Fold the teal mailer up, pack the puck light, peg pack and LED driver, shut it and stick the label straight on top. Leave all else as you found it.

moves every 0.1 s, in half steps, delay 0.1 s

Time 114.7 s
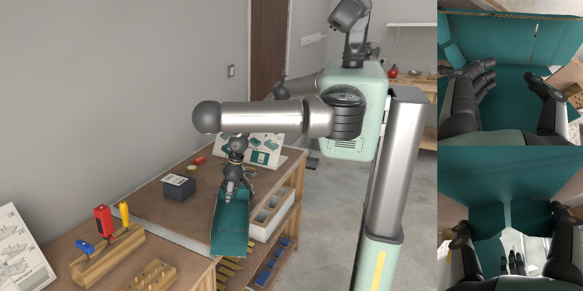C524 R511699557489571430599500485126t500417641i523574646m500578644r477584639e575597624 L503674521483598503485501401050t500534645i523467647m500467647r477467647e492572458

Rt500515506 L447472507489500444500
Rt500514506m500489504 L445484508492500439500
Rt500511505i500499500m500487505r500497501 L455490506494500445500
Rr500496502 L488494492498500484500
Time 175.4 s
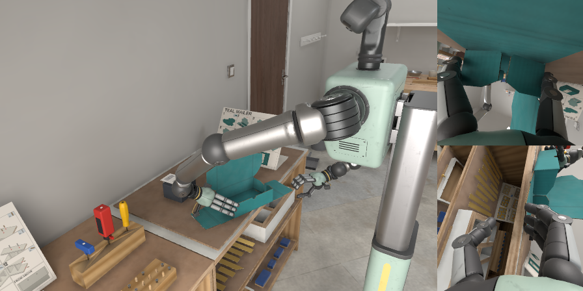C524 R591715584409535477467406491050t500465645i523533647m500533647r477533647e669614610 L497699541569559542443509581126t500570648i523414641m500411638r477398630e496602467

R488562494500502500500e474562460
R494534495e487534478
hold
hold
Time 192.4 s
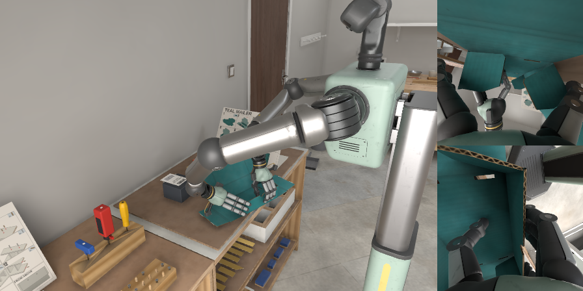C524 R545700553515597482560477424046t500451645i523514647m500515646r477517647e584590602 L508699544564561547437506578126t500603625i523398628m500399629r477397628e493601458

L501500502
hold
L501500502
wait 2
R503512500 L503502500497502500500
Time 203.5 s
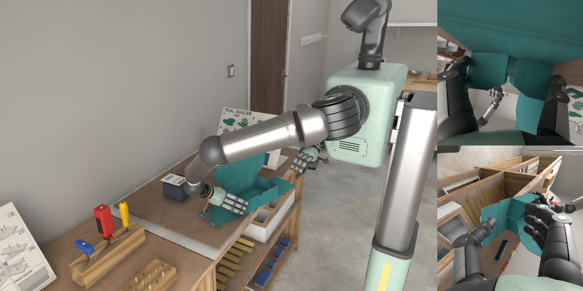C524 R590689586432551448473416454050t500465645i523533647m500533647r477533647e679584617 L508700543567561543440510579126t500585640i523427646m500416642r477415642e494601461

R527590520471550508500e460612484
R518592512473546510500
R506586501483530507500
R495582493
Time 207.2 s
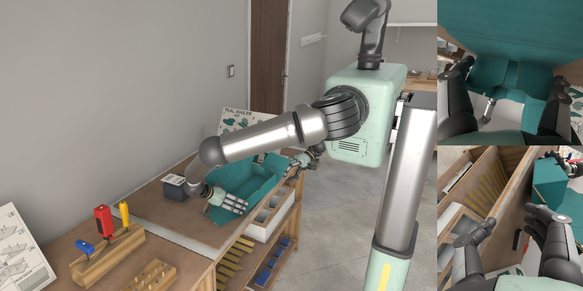C524 R576694587422553467453415474050t500465645i523532647m500533647r477533647e672590619 L508700543567561543440510579126t500588639i523432647m500417642r477413640e494601461

R525540512492508510500
R522542511492506510500i500499500
R520546508494504512500i500499500
R517548503494504512500
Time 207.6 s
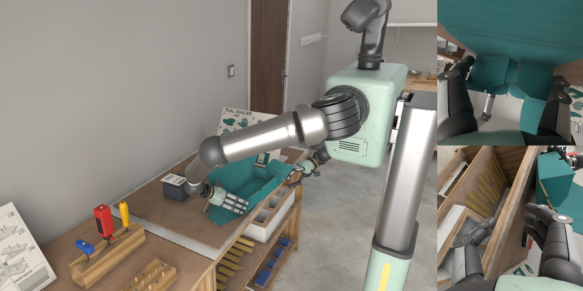C524 R581704590417545467459411482050t500465645i523533647m500533647r477533647e669598617 L508700544566561543439510579126t500587639i523432647m500417642r477415641e494601461

R516548501492504510500
R510534500496504508500 Lt500498501
R504514499 Lt500499500
hold
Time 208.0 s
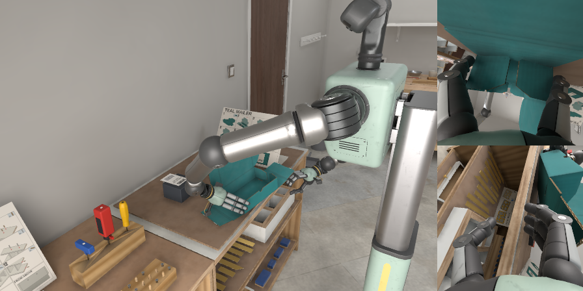C524 R583712591413537468465407487050t500465645i523533647m500533647r477533647e666610613 L508700544566561543439510579126t500587639i523432647m500417642r477416641e494601461

Lt500501500
hold
hold
hold
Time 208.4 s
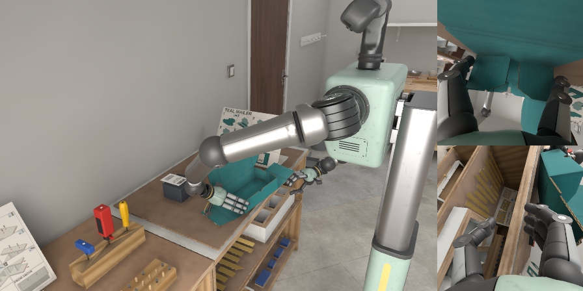C524 R583712591413538468465407487050t500465645i523533647m500533647r477533647e666611613 L508700544566561544439510579126t500589638i523432647m500417642r477416642e494601461

R499498496
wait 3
Lt500499501r500503502
Lt500501500r500500501
Li500499500m500499500r500499500
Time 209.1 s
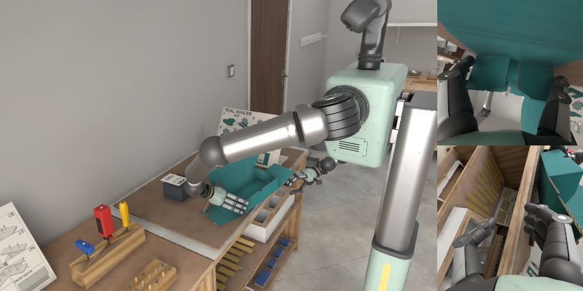C524 R583712591413538468465407487050t500465645i523533647m500533647r477533647e666611613 L508700544566561544439510579126t500589638i523432647m500417642r477415642e494601461

Lt500501499m500499499r500500499
Lt500501499i500498500m500498499r500500499
L499502496501500502500t500502498i500498500m500498498
Lt500505496i500495499m500495496r500496497
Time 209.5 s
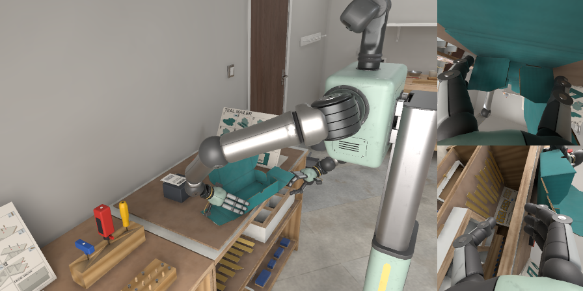C524 R583712591413538468465407487050t500465645i523533647m500533647r477533647e666611613 L508701544566561544439510579126t500590637i523431647m500416642r477414640e494601461

Lt500504497i500488494m500494495r500496496
Lt500504496i500487493m500492494r500492493
Lt500503497i500483490m500491494r500492493
Lt500506495i500485491m500489493r500489492
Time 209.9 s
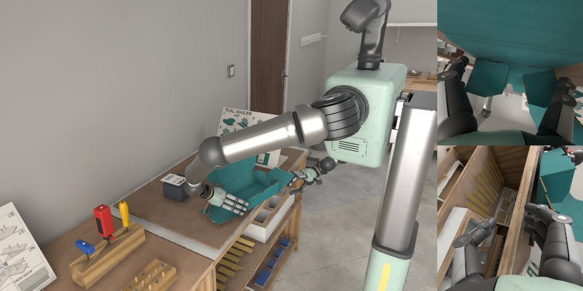C524 R583712591413538468465407487050t500465645i523533647m500533647r477533647e666611613 L508701543566561544439509579126t500594634i523421643m500410637r477409636e494601460

Lt500507493i500483489m500490493r500491494
L500498497t500507492i500487492r500493496
L499498496t500492506i500506504m500501500r500503502
L488496489t500487510i500512507m500507504r500510506
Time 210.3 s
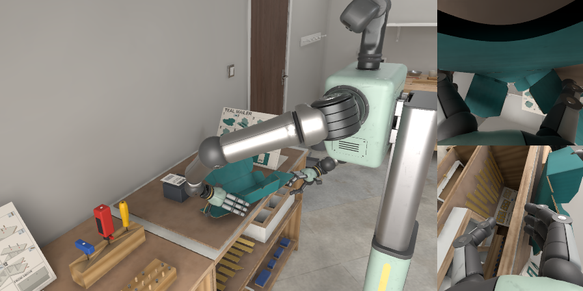C524 R583712591413538468465407487050t500465645i523533647m500533647r477533647e666611613 L508701543566561544439509579126t500599628i523402632m500399629r477399630e494601460

L477492482t500488510i500511506m500510506r500513508
L474488477t500489508i500507504m500511507r500512507
L477484475t500490507i500507505m500512508r500511507
L486476473t500488507i500509506m500511507r500511507
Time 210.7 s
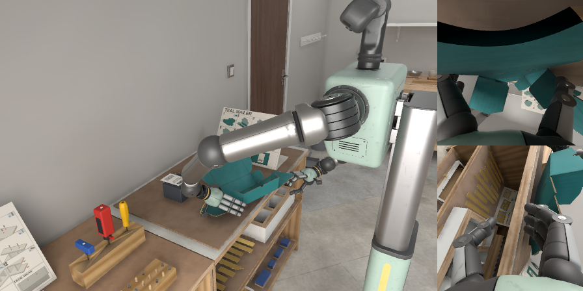C524 R583712591413538468465407487050t500465645i523533647m500533647r477533647e666611613 L504699541566561544439509579126t500589637i523413638m500408635r477411637e493600459

L493466473t500487506i500511507m500511507r500510507
L503456473495500506500t500487504i500512505m500511507r500510506
L512452475491502511500t500492502i500512503m500510505r500510504
L517450476488502514500t500497501i500512501m500511503r500511502
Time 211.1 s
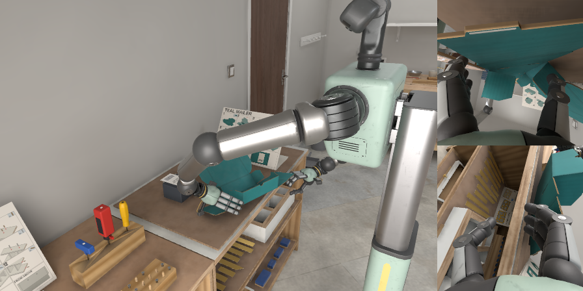C524 R583712591413538468465407487050t500465645i523533647m500533647r477533647e666611613 L502693535564563543439509578126t500575644i523424646m500421643r477422645e490593452

L521448478484502516500i500510500m500511501r500511500
L526452482483502517500t500499500i500509500m500510501r500511500e489440491
L532460487481502518500t500496500i500510500m500510500r500510500
L539472497482504520500t500493500i500511500m500510500r500510500
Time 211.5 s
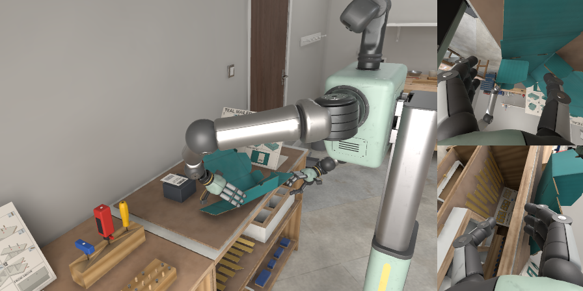C524 R583712591413538468465407487050t500465645i523533647m500533647r477533647e666611613 L506682531556575535438510578120t500572645i523438647m500434647r477437647e487580446

L548480505479504522500t500490500i500511500m500511500r500511500
L551486510477504523500t500489500i500504500m500511500r500510500
L552488512480504524500t500490500i500504500m500505500r500505500
L552492512480502524500t500490500m500505500r500503500
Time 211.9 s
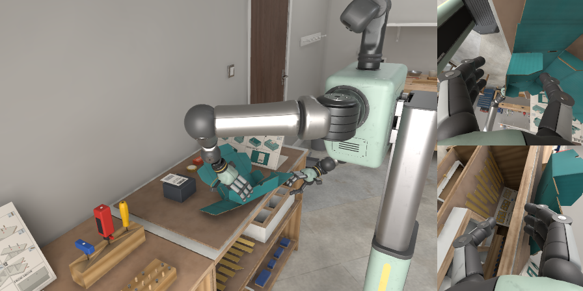C524 R583712591413538468465407487050t500465645i523533647m500533647r477533647e666611613 L515678531544587521438512578099t500563645i523450647m500447647r477449647e487572452

L550494511478502525500t500490500m500503500
L542502514479502522500t500498500i500502500r500503500
L532512517482502520500t500488500i500509500m500509500r500509500
L525520519484502519500t500500499i500501500m500501500r500501500
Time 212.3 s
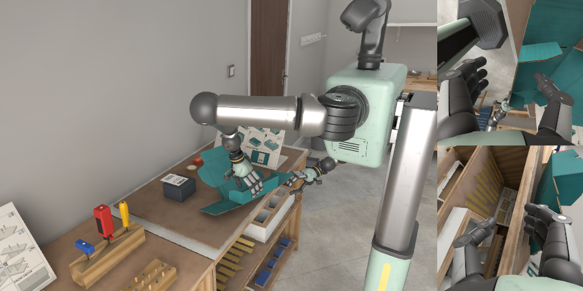C524 R583712591413538468465407487050t500465645i523533647m500533647r477533647e666611613 L526677534528596506437513577085t500553646i523452647m500451647r477452647e490568468

L521524519484502519500t500497499i500499500r500498500
L521526519484502519500r500496500
L520524518485502518500
L512514511491502511500
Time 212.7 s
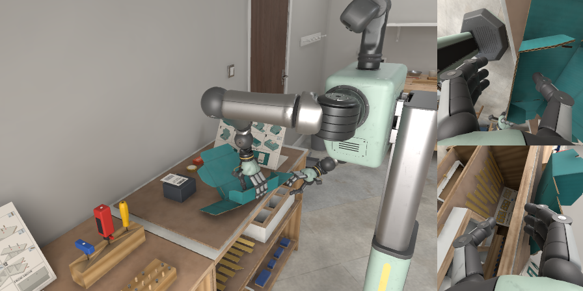C524 R583712591413538468465407487050t500465645i523533647m500533647r477533647e666611613 L530683539514599494436514576080t500550645i523453647m500453647r477453647e498570486

hold
hold
hold
hold
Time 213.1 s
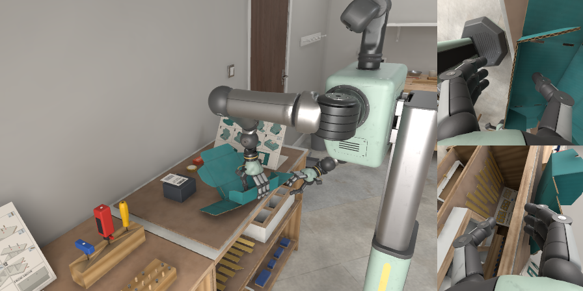C524 R583712591413538468465407487050t500465645i523533647m500533647r477533647e666611613 L532685541509599489436514576080t500550645i523453647m500453647r477453647e501571492

hold
hold
L502498496
L501498494
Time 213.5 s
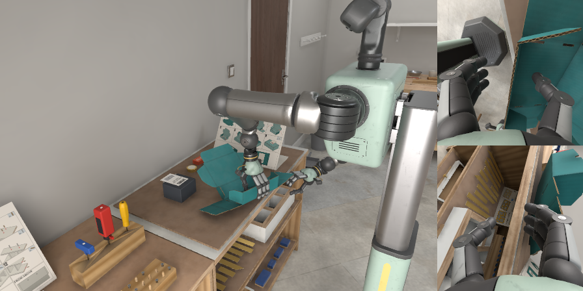C524 R583712591413538468465407487050t500465645i523533647m500533647r477533647e666611613 L532685541509599489436514576080t500550645i523453647m500452647r477453647e501571492

hold
hold
hold
R505508497498502501500 L498514497496504498500
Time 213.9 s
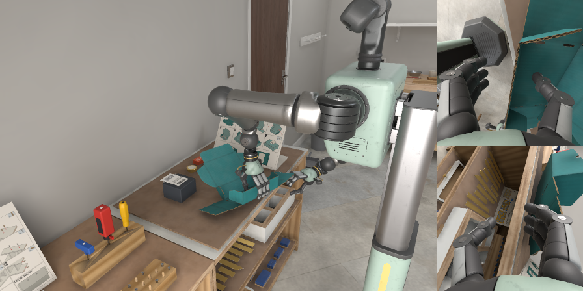C524 R583712591413538468465407487050t500465645i523533647m500533647r477533647e666611613 L532685540509599489436514576080t500550645i523453647m500452647r477453647e501571492

R511516495500504503500 L492530496494506495500
R513518494500504503500 L492536496493506493500
R513518494500506503500e492526486 L492532499493504493500
R513518494500506503500 L496528501493502493500
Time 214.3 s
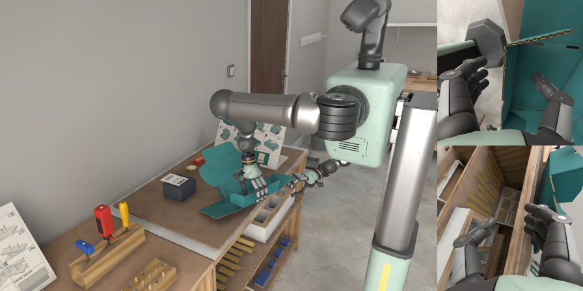C524 R585715590412536469466407488050t500465645i523533647m500533647r477533647e666614611 L531690540512598485439519577080t500550645i523453647m500452647r477453647e503575494

R513516494500504503500 L497528502492502496500
R508510494 L497528502495500496500
R503502498 L497526502499500498500
L497524500
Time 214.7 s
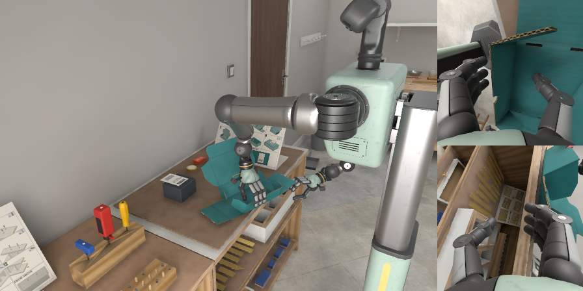C524 R587719589411534472467406490050t500465645i523533647m500533647r477533647e665619608 L530697541516597479441526577080t500550645i523453647m500452647r477453647e507580498

L499522498
L500518497
L502516496
Lt500502501
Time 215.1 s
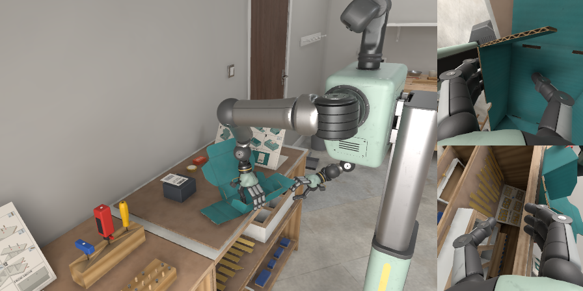C524 R587719589410534472467406490050t500465645i523533647m500533647r477533647e665619608 L529701542515597480441525577078t500548644i523453647m500452647r477453647e508583499

hold
Lt500504501
Lt500505501
Li500510500m500510500r500510500
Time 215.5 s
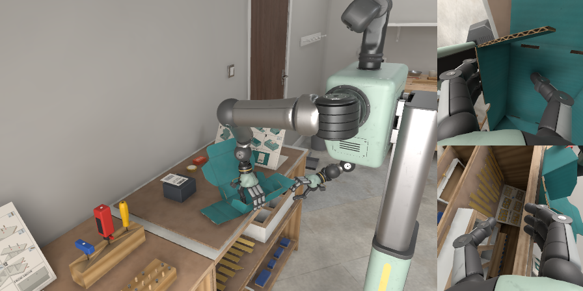C524 R587719589410534472467406490050t500465645i523533647m500533647r477533647e665619608 L529701542514597482441523577076t500546644i523453647m500452647r477453647e507583499

Li500515501m500515501r500515501
Li500514501m500514501r500514501
Li500513501m500513501r500513501
Li500513500m500513500r500513500
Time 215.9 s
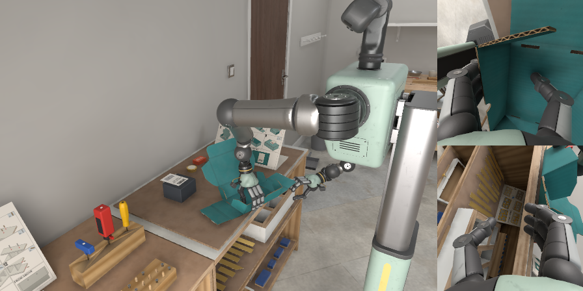C524 R587719589410534472467406490050t500465645i523533647m500533647r477533647e665619608 L529701542514597482441523577064t500547644i523465648m500465648r477465648e507583498

Li500514499m500513499r500513499
Li500515498m500514499r500513499
Li500515497m500513498r500510499
Li500515497m500513498r500513498
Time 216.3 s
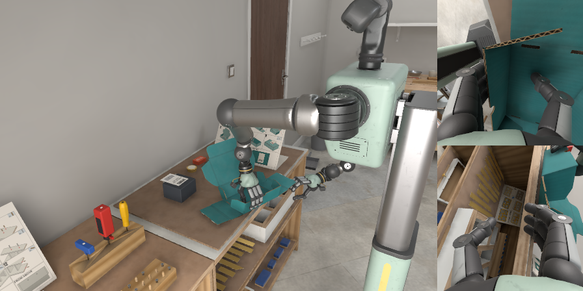C524 R587719589410534472467406490050t500465645i523533647m500533647r477533647e665619608 L529701542514597482441523577051t500547644i523479647m500479647r477479647e507583498

Li500515496m500514497r500513497
Li500513496m500513497r500513497
L502514496i500510497m500509497r500509498
Li500506498m500505498r500505498
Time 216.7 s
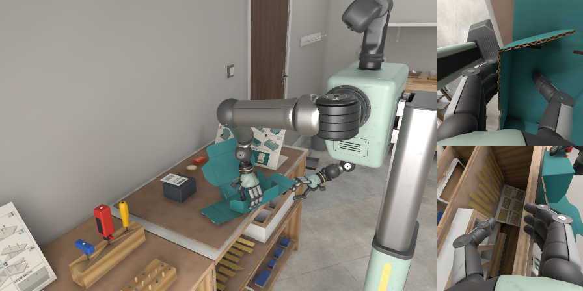C524 R587719589410534472467406490050t500465645i523533647m500533647r477533647e665619608 L530701541514597482441523577045t500550644i523488646m500488646r477488646e507583498

R497496500
R494476502500498497500
R489454505502494496500 L499516498
R484442509504494495500 L499518498
